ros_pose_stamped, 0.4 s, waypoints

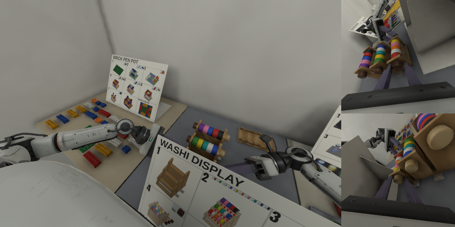R 406 -14 61, -48 79 -37, 62 0 -79, 43. L 407 150 57, 33 -79 -52, -84 1 -54, 43. Base. Camera 143 44 514, 67 39 -63, 51 -86 0
right_pose: {position: {x: 0.4062, y: -0.0144, z: 0.0605}, orientation: {x: -0.706, y: -0.434, z: -0.003, w: 0.560}}
right_gripper: {position: 0.0427}
left_pose: {position: {x: 0.4068, y: 0.1501, z: 0.0572}, orientation: {x: 0.520, y: -0.700, z: 0.474, w: 0.118}}
left_gripper: {position: 0.0429}
base: {forward: 0.0000, left: 0.0000, turn_left: 0.000}

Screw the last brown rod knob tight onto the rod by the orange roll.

right_pose: {position: {x: 0.4063, y: -0.0144, z: 0.0601}, orientation: {x: -0.678, y: -0.574, z: -0.206, w: 0.409}}
left_pose: {position: {x: 0.4097, y: 0.1506, z: 0.0579}, orientation: {x: 0.662, y: -0.604, z: 0.242, w: 0.371}}
base: {forward: 0.0002, left: -0.0001, turn_left: -0.001}
